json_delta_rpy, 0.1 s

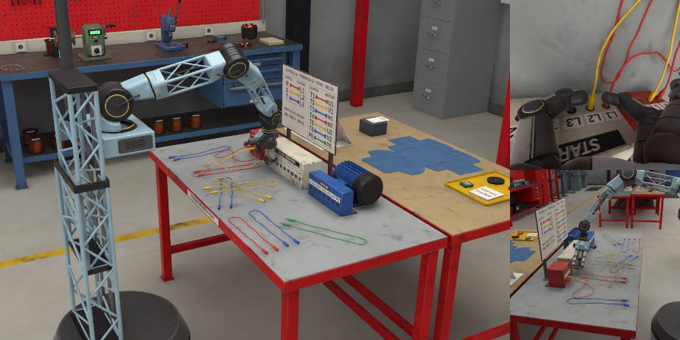R 852 207 55, 7 35 -94, -10 94 34, 20, tips 0 -23 158, 30 124 157, 0 21 160, -30 125 157. Camera -655 -2411 1222, 45 81 -38, 87 -49 0

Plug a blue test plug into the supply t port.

{"arm": {"position": {"x": -9.7, "y": 5.2, "z": 8.7}, "rotation": {"roll": -0.5, "pitch": 0.2, "yaw": -4.5}}}
